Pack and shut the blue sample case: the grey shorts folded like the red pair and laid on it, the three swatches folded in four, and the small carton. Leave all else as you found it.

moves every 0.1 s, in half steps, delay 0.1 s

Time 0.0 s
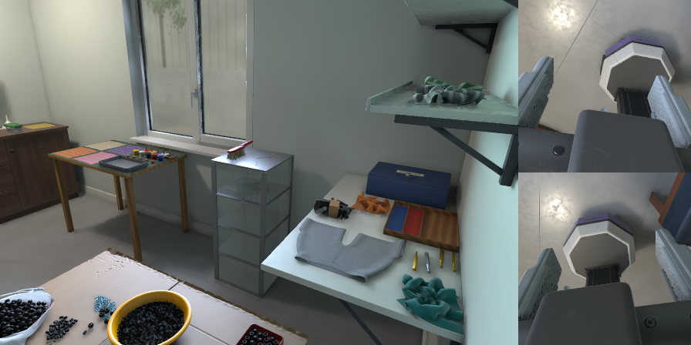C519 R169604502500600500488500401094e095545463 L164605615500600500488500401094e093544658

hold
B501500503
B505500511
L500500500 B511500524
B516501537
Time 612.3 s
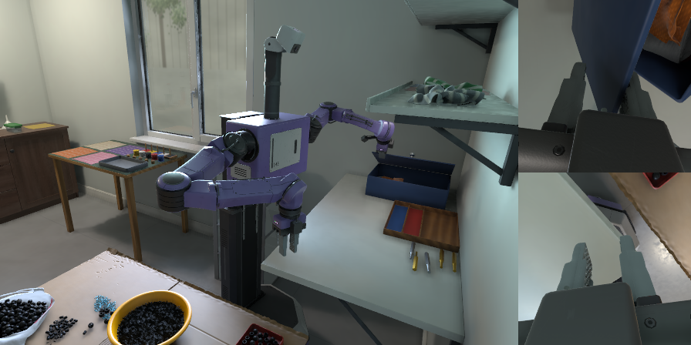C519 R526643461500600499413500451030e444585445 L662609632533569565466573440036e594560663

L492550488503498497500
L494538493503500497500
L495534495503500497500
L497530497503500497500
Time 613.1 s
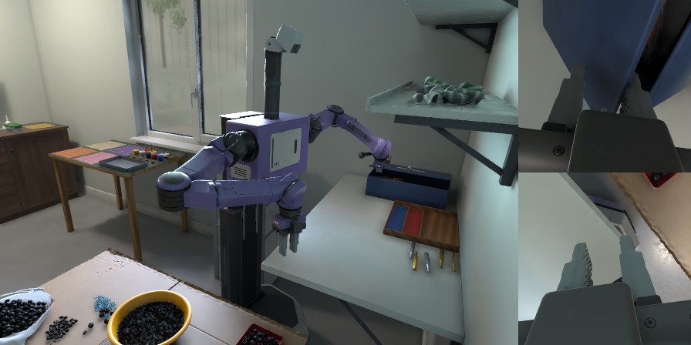C519 R526643461500600499413500451030e444585445 L660625628533565569470576443036e601564659

hold
hold
L501498502
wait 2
L501504502
L500508500
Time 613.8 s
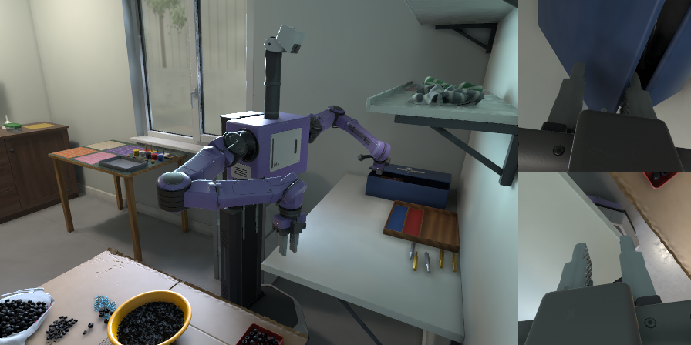C519 R527643461500600499413500451030e444585445 L659627628534564569470577443037e602564659

L500512500
L499512498
L497510497
L496506495
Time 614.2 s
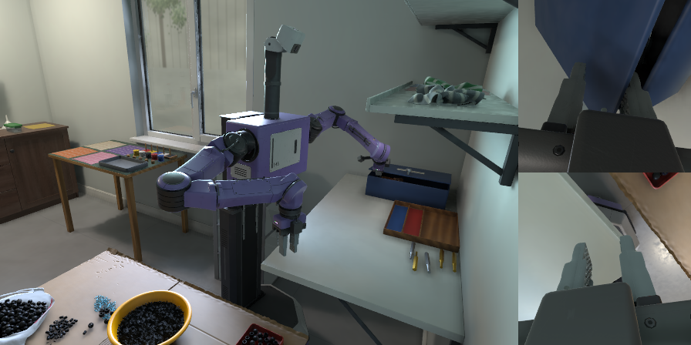C519 R526643461500600499413500451030e444585445 L659628628534564569470577443036e602565659

L494504493
L495502491
L495500489
L495500491
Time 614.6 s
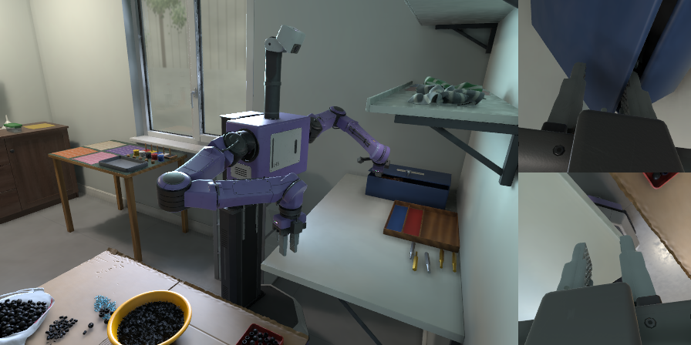C519 R527643461500600499413500451030e444585445 L659630627534564569470577443036e603565658

L495500491
L496502493
L495500491
L494500493
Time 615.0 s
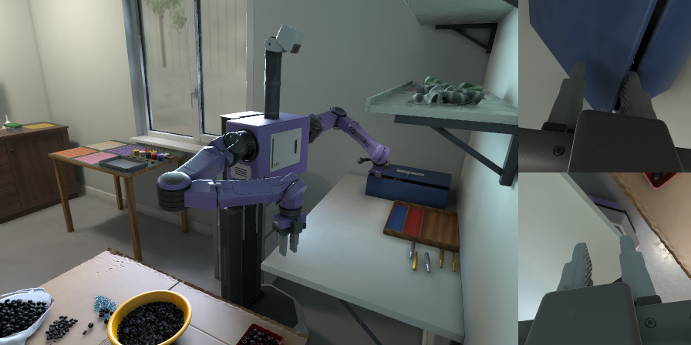C519 R527643461500600499413500451030e444585445 L658630625534564569470577443036e604566658

L494500493
L494500493
L492500488
L489498484
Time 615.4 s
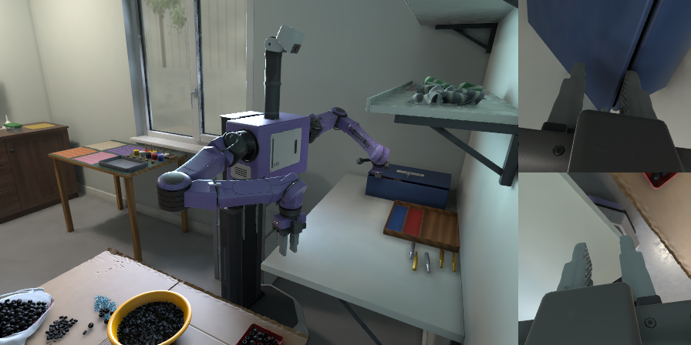C519 R527643461500600499413500451030e444585445 L657630624534564569470577443036e604566657

L488498478
L488496480
L492498486
hold
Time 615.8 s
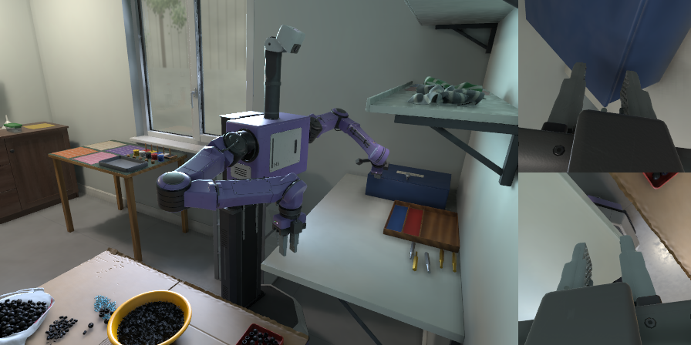C519 R526643461500600499413500451030e444585445 L655630621534564569470577443036e606568656

hold
hold
R499494498500500500509 L493490483490506503508
R499488498500500500518 L487478468481514505516
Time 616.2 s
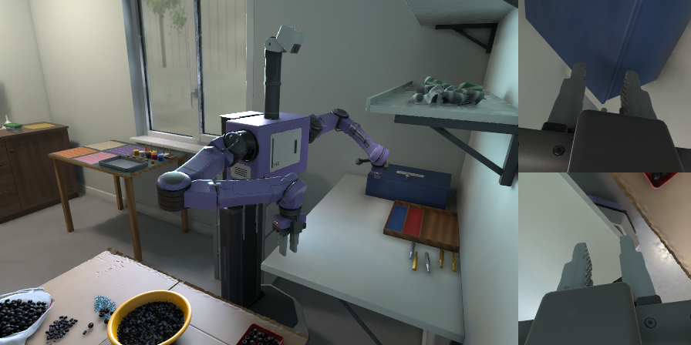C519 R527643461500600499413500451030e444585445 L655630620534564569470577443036e606568656

R497484497 L484468457472520506500
R495484497500500500509 L482468457471520508508
R497484497 L480470458468514511500
R499484496500500500510 L480472458467506517507
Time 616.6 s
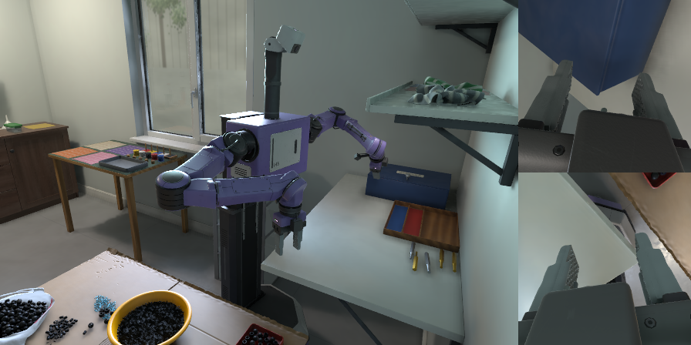C519 R526641461500600499413500451057e444584445 L652625613538574556462568437060e602565659

R499484496 L478472458464502520500
R497484497500500500509 L478472458465500522508
R497484497 L478472458464500520500
R497484497500500500509 L476472457465500522510
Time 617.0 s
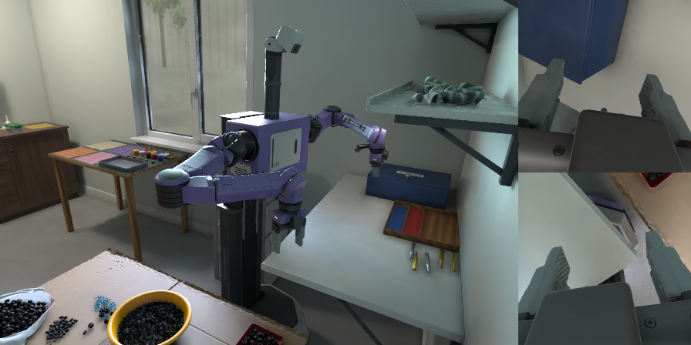C519 R526638460500600499413500451076e443583445 L649620606531587538454548426075e598564662

R499484496 L472478450465500522500
R499484496500500500509 L467486441468500526509
R497484497 L462492436470500525500
R497484497 L464494437471500524500
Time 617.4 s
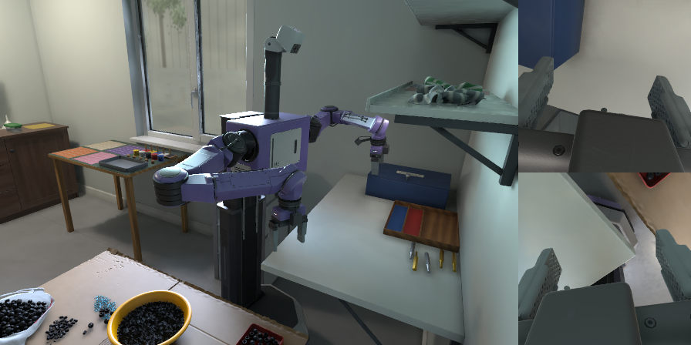C519 R526635460500600499413500451094e443581445 L644616597518597518449525418094e596564662

L474494457480498518500
hold
L496500495
hold
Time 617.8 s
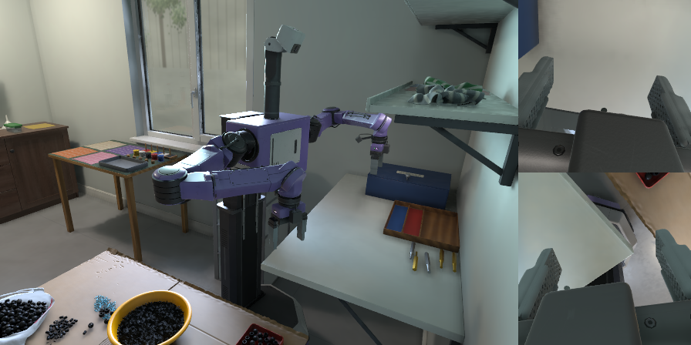C519 R525633459501600499413500451094e442580445 L639615589507600505447508415094e599566661

hold
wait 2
L501502502
hold
hold
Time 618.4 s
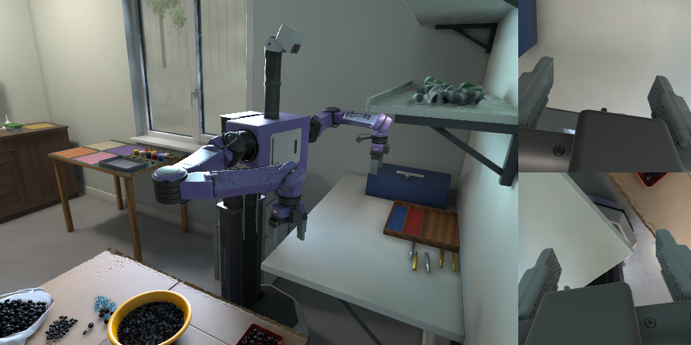C519 R525633459501600499413500451094e442580445 L639615589507600505448508415094e599566661

hold
hold
hold
hold
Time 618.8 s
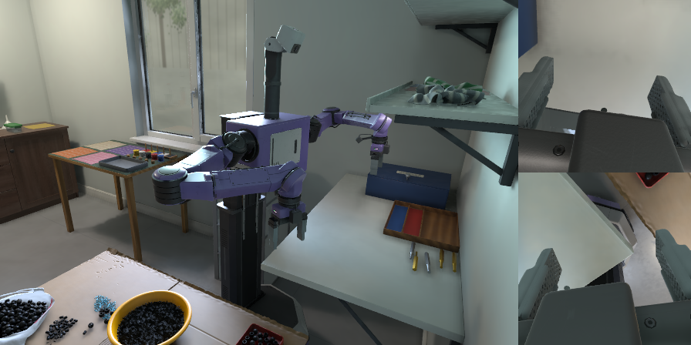C519 R525633459501600499413500451094e442580445 L639616589507600505448508415094e598566661

hold
hold
hold
hold
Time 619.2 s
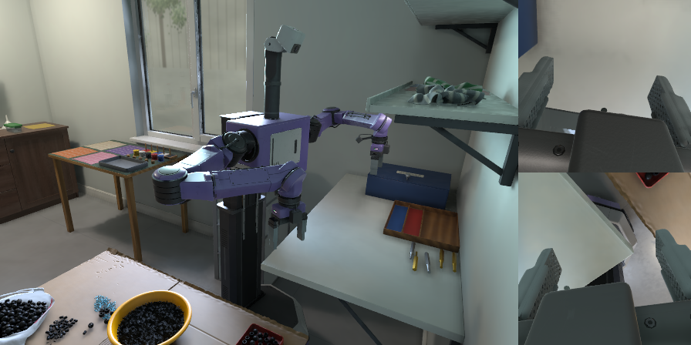C519 R525633459501600499413500451094e442580445 L639616589507600505448508415094e598566661

done
